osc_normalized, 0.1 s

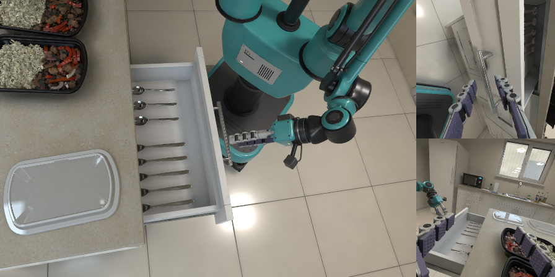R 473 -335 300, 58 81 -7, 81 -58 -1, 116. L 481 113 68, 37 -62 -70, 50 -50 71, 41. Camera 832 99 800, -38 -8 -92, -57 80 17

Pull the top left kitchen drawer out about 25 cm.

[0.000, 0.000, 0.000, 0.000, 0.000, 0.000, -1.00, -0.024, 0.044, 0.050, 0.000, 0.000, 0.000, -0.39]
